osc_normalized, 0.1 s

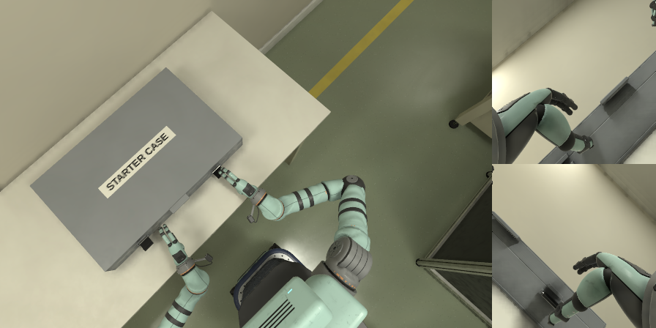R 542 -182 89, 86 10 -50, 50 5 87, 79, tips 13 -7 104, 17 85 105, 3 85 106. L 554 95 87, 89 -16 -42, -41 8 -91, 52, tips 12 -7 104, 18 -72 105, 3 -72 105. Base. Camera 329 -62 1220, 17 -17 -97, -71 -70 0

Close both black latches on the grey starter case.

[0.019, 0.002, -0.012, 0.000, -0.009, 0.000, -0.92, 0.000, 0.000, 0.000, 0.000, 0.000, 0.000, 0.000, 0.000, 0.000, 0.000, 0.072, -0.007, 0.003, 0.005, 0.006, -0.50, 0.000, 0.009, 0.000, 0.000, -0.008, 0.000, 0.000, -0.008, 0.000, 0.000, 0.000, 0.000]
